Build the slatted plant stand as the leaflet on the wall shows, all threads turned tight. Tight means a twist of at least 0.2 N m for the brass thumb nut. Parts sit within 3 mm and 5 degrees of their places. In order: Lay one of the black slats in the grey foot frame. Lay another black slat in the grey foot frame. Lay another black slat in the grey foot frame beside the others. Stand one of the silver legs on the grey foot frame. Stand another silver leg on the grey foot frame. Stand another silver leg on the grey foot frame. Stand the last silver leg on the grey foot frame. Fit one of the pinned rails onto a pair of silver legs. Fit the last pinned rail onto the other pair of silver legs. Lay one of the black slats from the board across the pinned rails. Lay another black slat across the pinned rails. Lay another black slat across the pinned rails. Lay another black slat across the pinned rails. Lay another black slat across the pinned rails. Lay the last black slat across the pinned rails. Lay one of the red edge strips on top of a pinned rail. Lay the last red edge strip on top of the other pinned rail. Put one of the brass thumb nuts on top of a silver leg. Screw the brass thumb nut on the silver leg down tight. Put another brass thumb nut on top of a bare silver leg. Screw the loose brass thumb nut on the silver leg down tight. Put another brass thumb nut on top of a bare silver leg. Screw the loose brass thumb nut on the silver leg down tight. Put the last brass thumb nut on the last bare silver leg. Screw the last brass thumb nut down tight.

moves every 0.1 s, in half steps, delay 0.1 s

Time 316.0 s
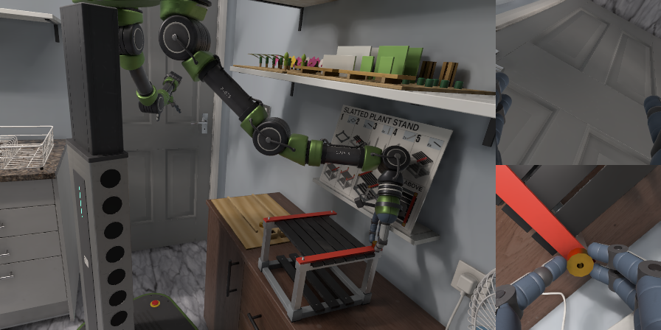C518 R597610441502600508527492596021t500480645i512518646m488518646e517546475 L381585737502588548426533442126t500575645i512426647m488426647e383554638

R500500500500384500500i500504500m500504500
R500498500499360498500t500498500i500503500m500503500
R499498498499354498500t500504500i500496500m500496500
R499498498501352497500
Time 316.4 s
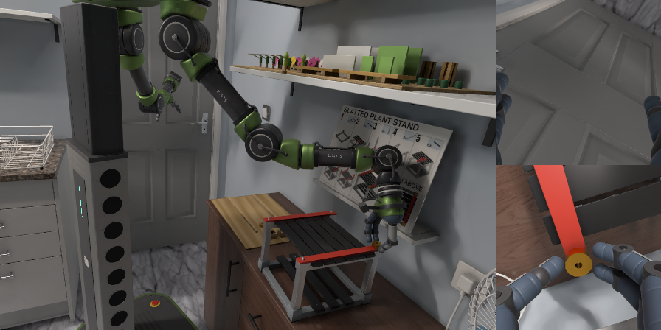C518 R597610441497600509473491596028t500477645i512522647m488522646e511553476 L381585737502588548426533442126t500575645i512426647m488426647e383554638

R501498497499378498500
R501498497498424496500t500501499i500499499m500499499
R499498498499492498500t500506497i500496498m500496498
R497498497500562500500t500508497i500495498m500495498
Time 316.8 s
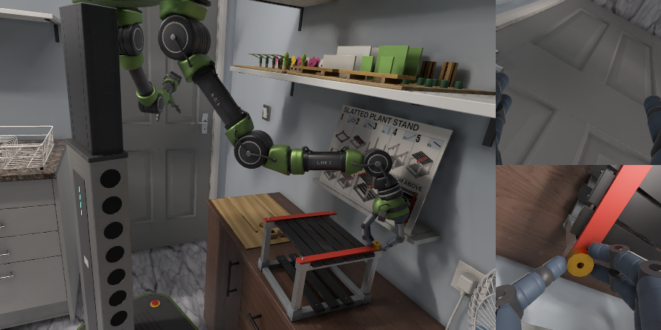C518 R598610441493600504416491553021t500480645i512518646m488518646e505557475 L381585737502588548426533442126t500575645i512426647m488426647e383554638

R495498498500614500500t500509497i500493498m500493498
R495498498500640500500t500511496i500492497m500491497
R497496497497648499500i500491497
R497496497498648501500t500512495i500491496m500490496
